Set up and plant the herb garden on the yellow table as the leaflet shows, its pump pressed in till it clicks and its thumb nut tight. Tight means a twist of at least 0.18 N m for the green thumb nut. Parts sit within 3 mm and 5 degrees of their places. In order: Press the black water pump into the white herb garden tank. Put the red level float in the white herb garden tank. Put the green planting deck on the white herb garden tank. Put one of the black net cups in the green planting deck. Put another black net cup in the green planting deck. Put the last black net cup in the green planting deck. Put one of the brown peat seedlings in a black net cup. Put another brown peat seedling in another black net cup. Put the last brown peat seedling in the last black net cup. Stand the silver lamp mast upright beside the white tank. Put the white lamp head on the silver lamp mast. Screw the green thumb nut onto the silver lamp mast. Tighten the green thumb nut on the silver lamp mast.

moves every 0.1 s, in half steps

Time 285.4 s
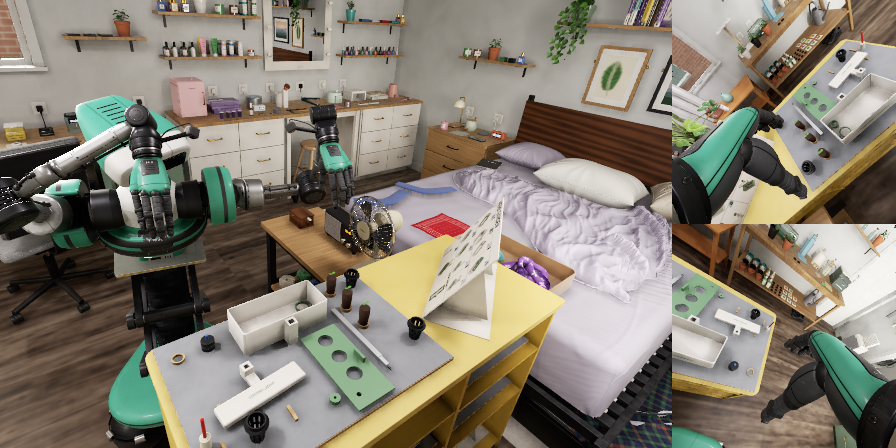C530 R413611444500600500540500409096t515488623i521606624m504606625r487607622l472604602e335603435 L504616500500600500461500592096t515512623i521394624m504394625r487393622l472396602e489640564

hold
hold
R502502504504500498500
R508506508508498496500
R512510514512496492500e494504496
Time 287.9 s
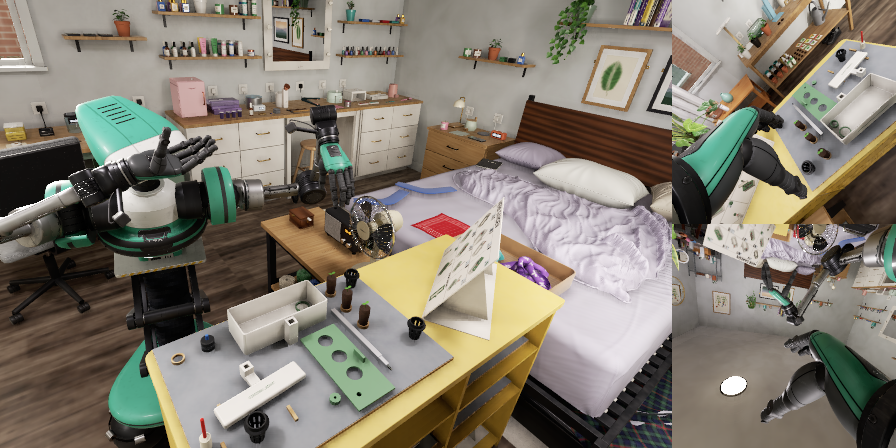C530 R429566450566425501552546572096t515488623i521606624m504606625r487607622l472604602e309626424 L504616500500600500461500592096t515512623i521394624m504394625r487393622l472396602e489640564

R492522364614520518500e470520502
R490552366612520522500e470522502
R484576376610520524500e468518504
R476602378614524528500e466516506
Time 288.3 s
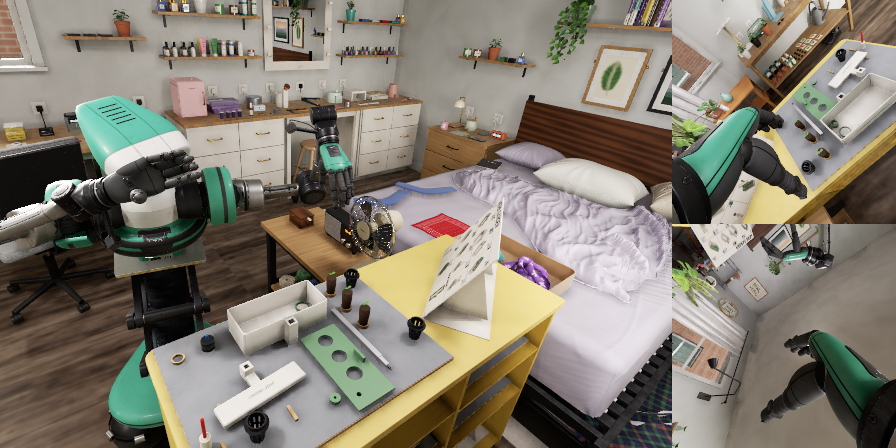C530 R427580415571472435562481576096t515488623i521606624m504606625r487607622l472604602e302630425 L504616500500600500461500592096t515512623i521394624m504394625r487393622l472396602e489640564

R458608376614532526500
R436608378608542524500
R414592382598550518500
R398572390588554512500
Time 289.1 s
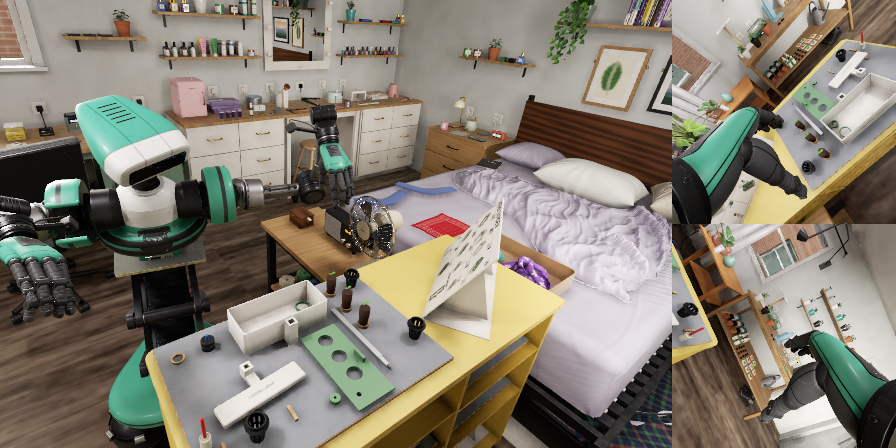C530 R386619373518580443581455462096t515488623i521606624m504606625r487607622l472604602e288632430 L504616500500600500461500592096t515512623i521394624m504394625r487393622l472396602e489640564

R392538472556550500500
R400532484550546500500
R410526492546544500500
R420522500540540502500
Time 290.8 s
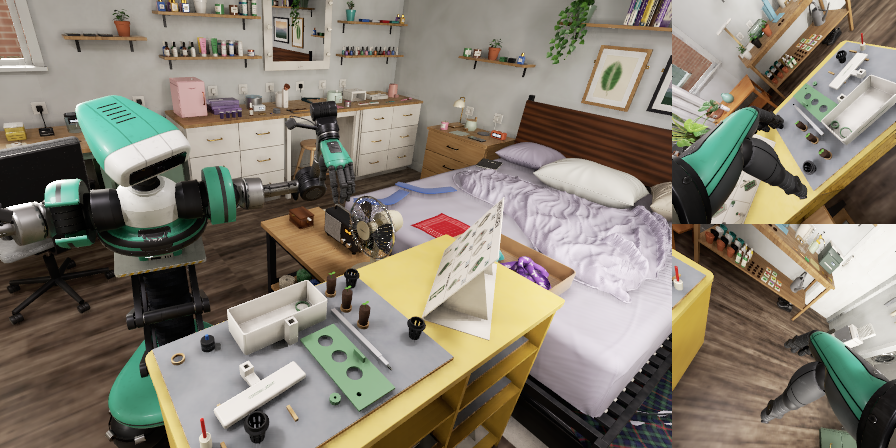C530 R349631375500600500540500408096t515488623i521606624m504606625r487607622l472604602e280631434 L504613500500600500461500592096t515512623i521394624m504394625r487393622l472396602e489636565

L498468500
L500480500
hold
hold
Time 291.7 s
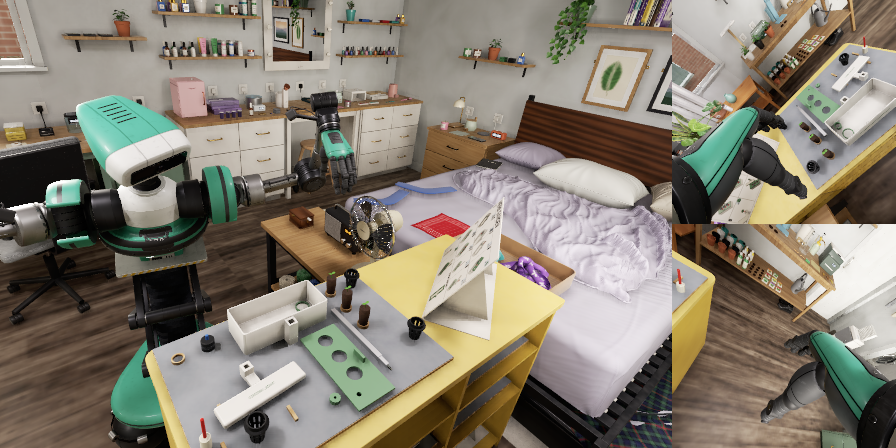C530 R353631375501600500541500409096t515488623i521606624m504606625r487607622l472604602e284631433 L506607501501600500460501592096t515512623i521394624m504394625r487393622l472396602e491631568

B519538521
B522546526
B525552528
B527555530
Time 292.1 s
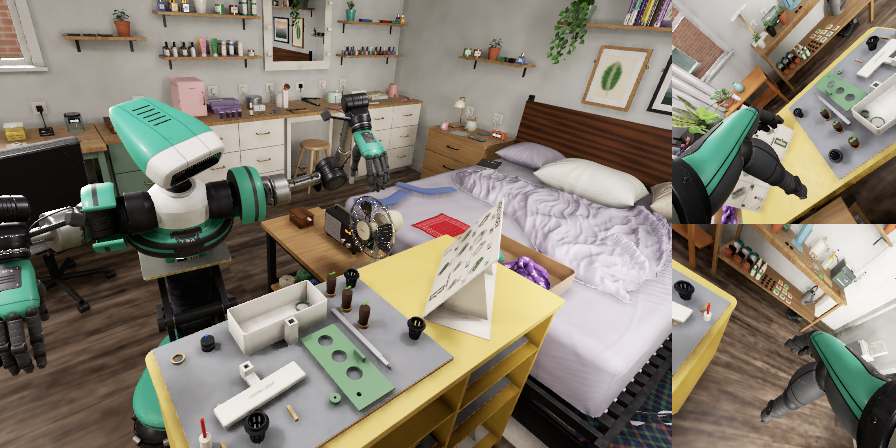C530 R383632374500600500547500412096t515488623i521606624m504606625r487607622l472604602e314631427 L528609510500600500454500589096t515512623i521394624m504394625r487393622l472396602e510631576

B527557531
B526555530
B524550527
B520543524
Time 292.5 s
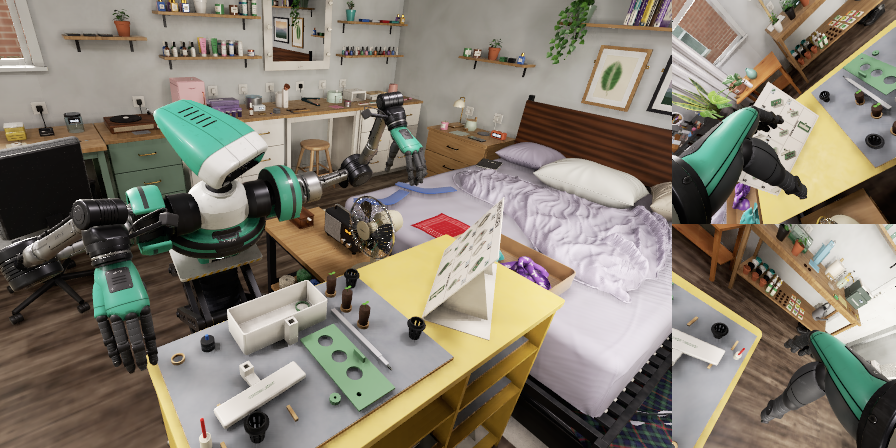C530 R425631376500600500555500416096t515488623i521606624m504606625r487607622l472604602e350631423 L557609525500600500446500584096t515512623i521394624m504394625r487393622l472396602e532631589

B516534519
B512523513
B506512507
hold
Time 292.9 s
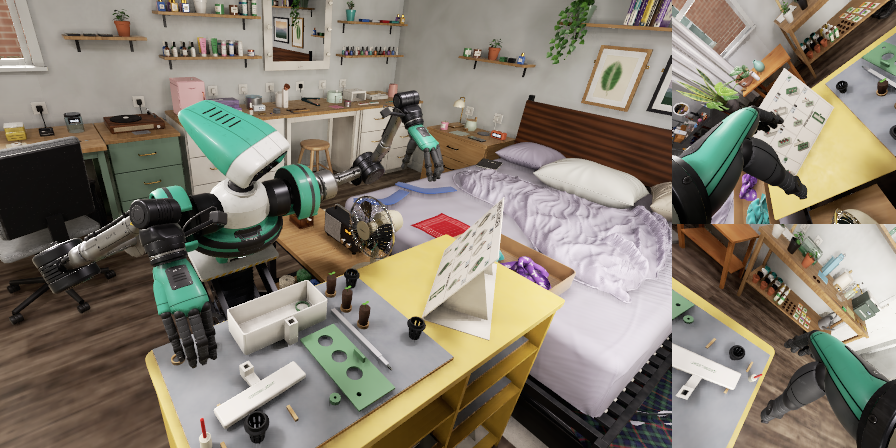C530 R448631379500600500559500419096t515488623i521606624m504606625r487607622l472604602e366631422 L572609534500600500442500582096t515512623i521394624m504394625r487393622l472396602e541631596

hold
hold
hold
hold
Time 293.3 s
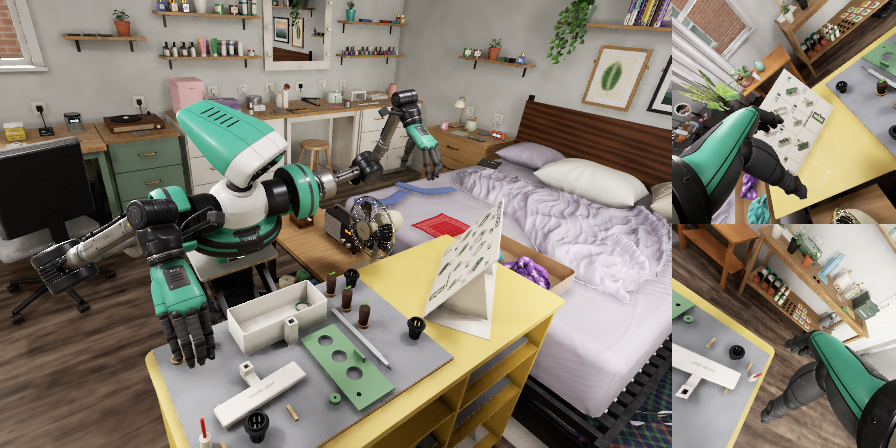C530 R447631379500600500559500419096t515488623i521606624m504606625r487607622l472604602e366631422 L571608534500600500442500581096t515512623i521394624m504394625r487393622l472396602e541631596

hold
hold
hold
hold
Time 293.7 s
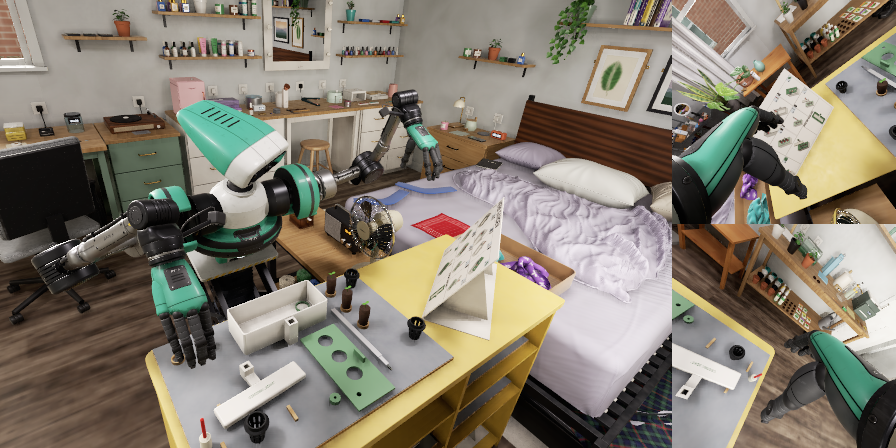C530 R447631379500600500559500419096t515488623i521606624m504606625r487607622l472604602e366631422 L572608534500600500442500581096t515512623i521394624m504394625r487393622l472396602e541631596

Li501500500r500513502l500503502
Li502500500m501500500r501546492l502524507
Lm502500500r502562468l506556494
Li502500500r502551450l507562465
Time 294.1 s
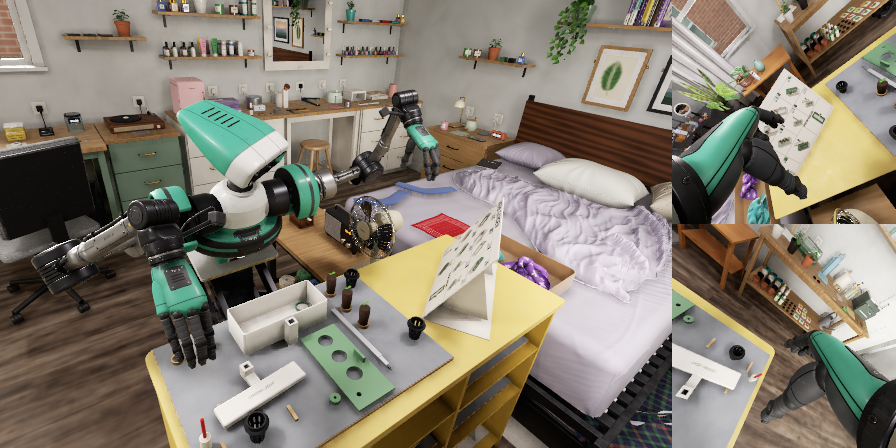C530 R447631379500600500559500419096t515488623i521606624m504606625r487607622l472604602e366631422 L572608534500600500442500581096t515512623i523395624m505394625r488449604l476437606e541631596

Lr501522456l504540454
Lr501505477l502511463
Ll501500487
Lr501500498l500499496
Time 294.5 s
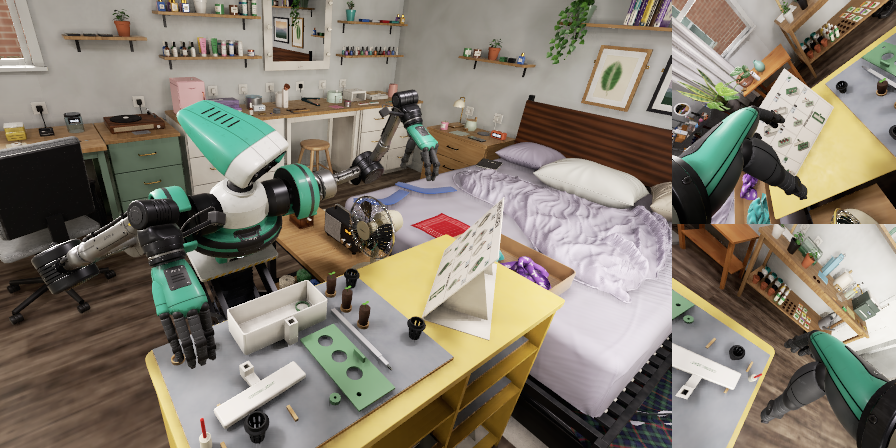C530 R447631379500600500559500419096t515488623i521606624m504606625r487607622l472604602e366631422 L572608534500600500442500581096t515512623i524395624m506394625r490460570l479462562e541631596

Rm500497500 Lr500500498l500500498
Ri498500500m500480498r500487501l500497502 Lr500500498l500499497
Ri496500500m500452483r500460494l502476507 Lr500500498l501500498
Ri495500500m502443459r502439468l506444494 Lr500500498
Ri496500500m502459454r503448451l507438465
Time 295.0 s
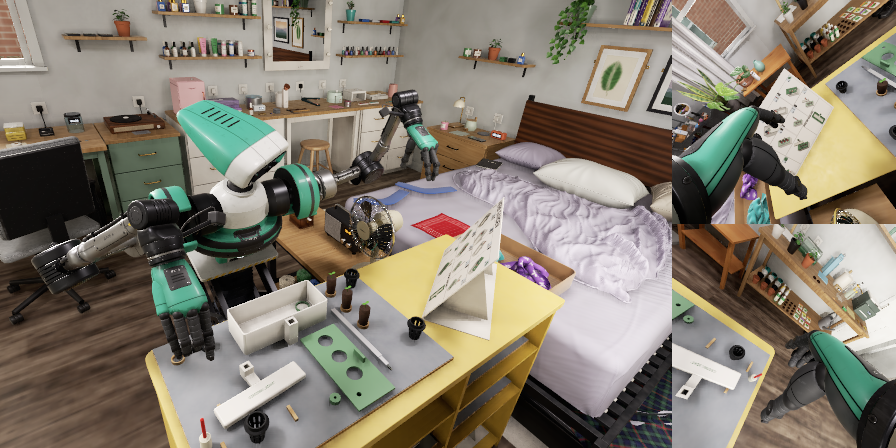C530 R447631379500600500559500419079t515488623i518606624m504560609r487566615l474578609e366631422 L572608534500600500442500581096t515512623i524395624m506394625r490460568l479461559e541631596

Rm502484466r502474452l505460454 Lr500500498
Rr501494473l502489463
Rm500500495l500500487
Rt500501500i500495501r500500497l500501494
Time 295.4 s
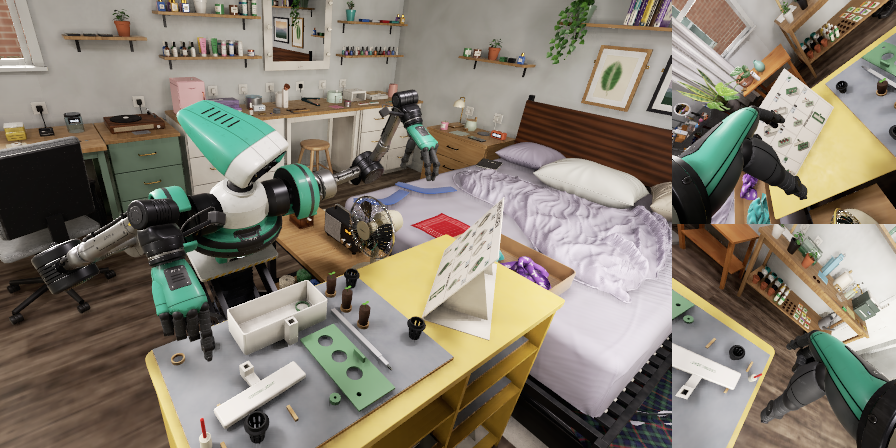C530 R447631379500600500559500419072t515488623i515605624m506544575r490540567l479538562e366631422 L572608534500600500442500581096t515512623i524395624m506394625r490460566l479461559e541631596

R498506508502494500500t500506502i500489502
R494516520504484500500t500512501i500484501
R488526532506474498500t500515501i500486500
R486534540508466498500i500489500
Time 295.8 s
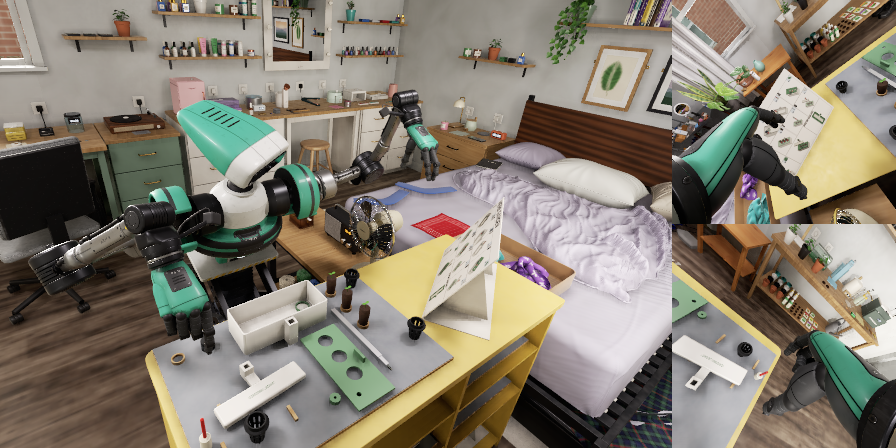C530 R447634382500600502565501424056t515496625i515592626m506544574r490540566l478539559e363633423 L572608534500600500442500581096t515512623i524395624m506394625r490460566l479461559e541631596

R486536544510464498500t500510500i500489500
R486536544510464498500t500512500i500487500
R486538544510462498500t500512500i500488500
R486538546510462498500t500510500i500488500
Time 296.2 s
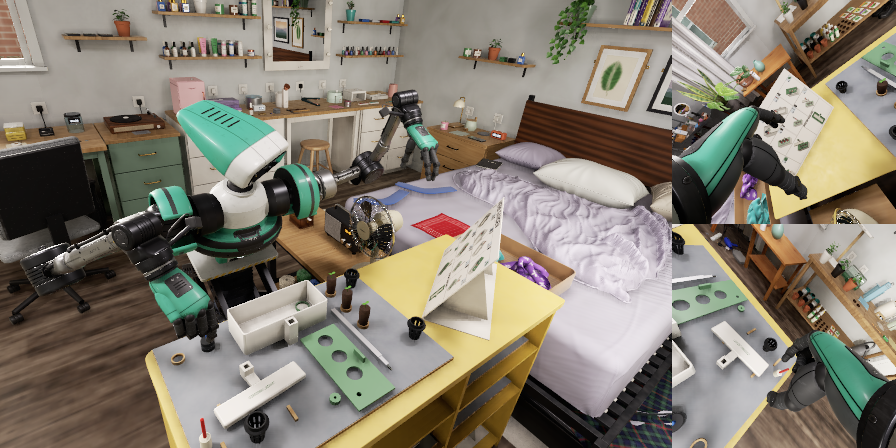C530 R443643393500600508585504447032t515513625i516575625m506544574r490540566l478539559e355637427 L572608534500600500442500581096t515512623i524395624m506394625r490460566l479461559e541631596

R486536546510462498500t500509500i500489500
R486536544510464498500t500509500i500495500
R486536544510464498500t500510500i500496500
R486538544510462498500t500501499i500497499
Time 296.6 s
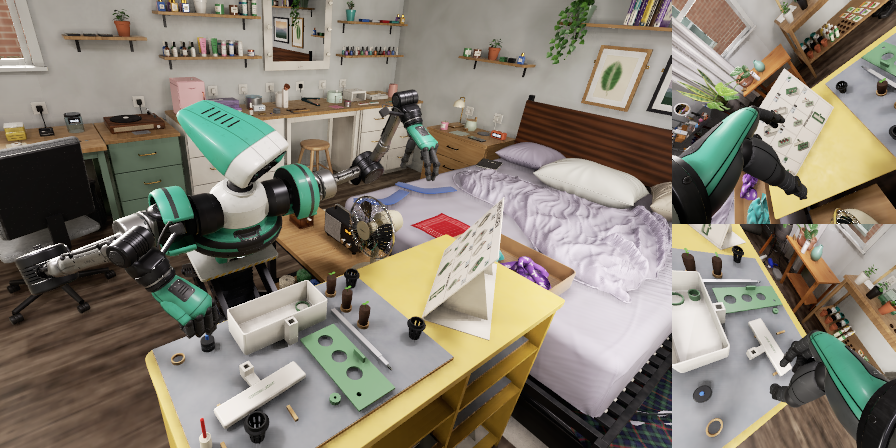C530 R440651403498599514596506473017t515523625i516567626m506544574r490540566l478539559e349639431 L572608534500600500442500581096t515512623i524395624m506394625r490460566l479461559e541631596

R486536544510462498500t500508498i501487497m500500499r500500498l501501499
R488536544510464498500t500503500i500499500m500500501r501500500l501500500
R486536544510464498500t500507499i500496499m501500500
R486538544508464498500t500497501i499506502m500500501r500500501
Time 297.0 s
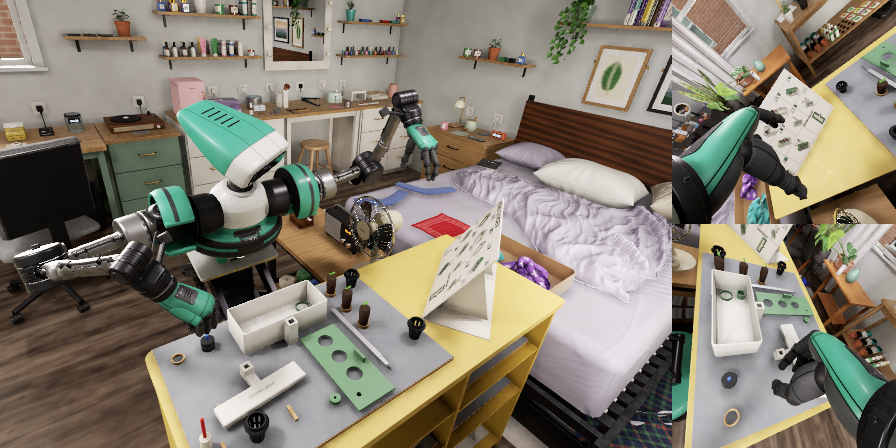C530 R437659412495598519600505501008t515529624i516561625m506544574r491540566l479539559e345641434 L572608534500600500442500581096t515512623i524395624m506394625r490460566l479461559e541631596

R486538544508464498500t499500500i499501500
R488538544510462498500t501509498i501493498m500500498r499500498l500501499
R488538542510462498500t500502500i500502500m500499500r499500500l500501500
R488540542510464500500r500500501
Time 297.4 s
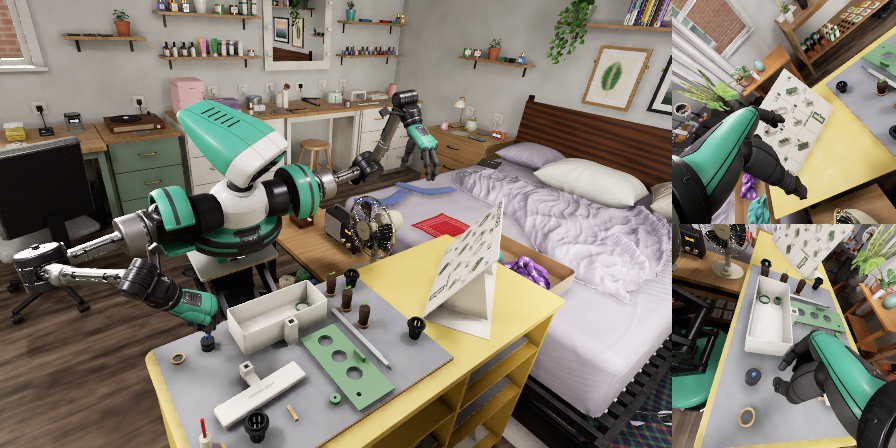C530 R434668422490597522596503529002t516534623i516558624m506544573r490540565l479539559e344642435 L572608534500600500442500581096t515512623i524395624m506394625r490460566l479461559e541631596

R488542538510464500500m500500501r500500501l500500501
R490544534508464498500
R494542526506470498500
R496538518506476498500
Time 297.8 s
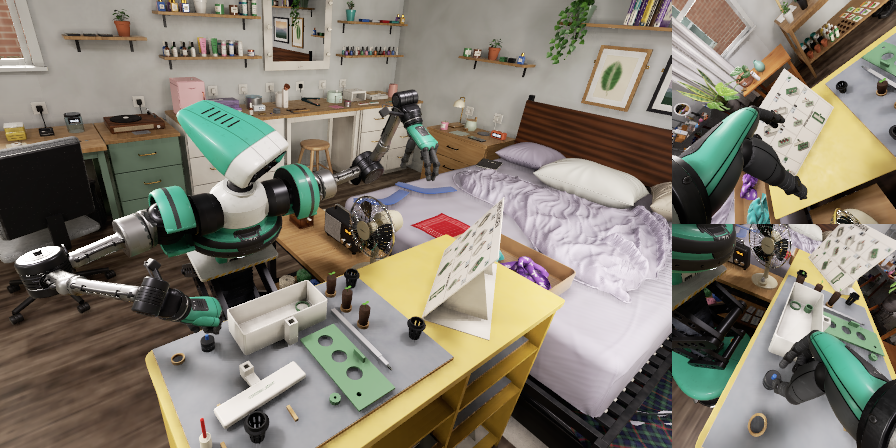C530 R432676429485596524586501551009t515530624i516564625m506544574r490540566l478539560e345645434 L572608534500600500442500581096t515512623i524395624m506394625r490460566l479461559e541631596

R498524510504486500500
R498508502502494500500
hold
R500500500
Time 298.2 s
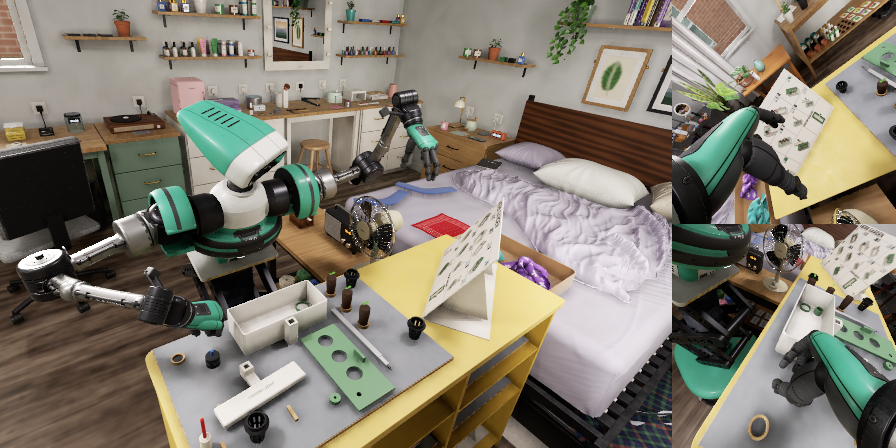C530 R432681430483595525581499559009t515530624i516564625m506544574r490540566l478539560e346646433 L572608534500600500442500581096t515512623i524395624m506394625r490460566l479461559e541631596

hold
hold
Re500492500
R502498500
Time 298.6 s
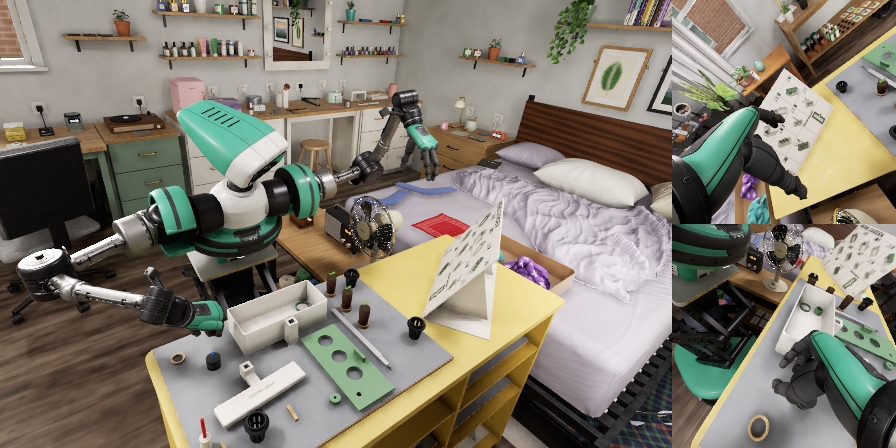C530 R432681430483595525581499559009t515530624i516564625m506544574r490540566l478539560e346645433 L572608534500600500442500581096t515512623i524395624m506394625r490460566l479461559e541631596

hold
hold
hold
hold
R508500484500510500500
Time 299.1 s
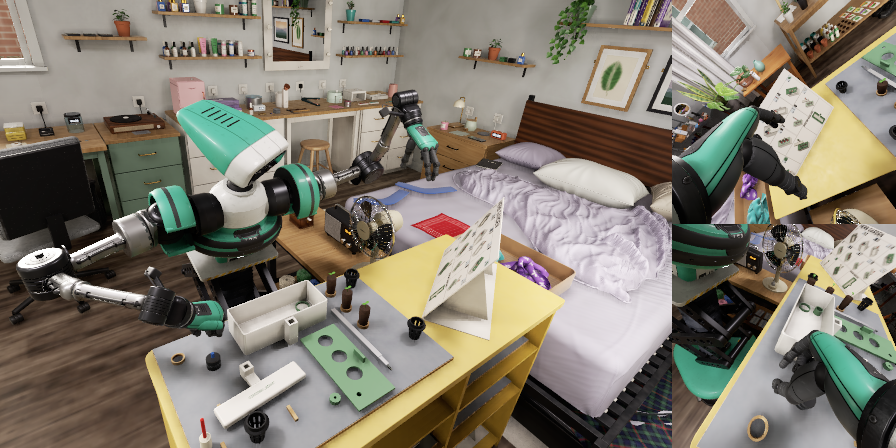C530 R432681430483595525581499558009t515530624i516564625m506544574r490540566l478539560e346645433 L572608534500600500442500581096t515512623i524395624m506394625r490460566l479461559e541631596

R516500466498518500500
R526500450498526500500
R530498442498530498500
R526498450498526498500
